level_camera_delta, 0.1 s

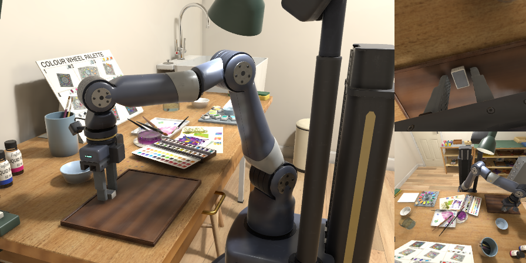R -207 377 709, 1 100 0, 27 -1 96, 35. Base. Camera 402, 0 32 95, 100 1 0

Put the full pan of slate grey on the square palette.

R500500500500500500476 B500500500
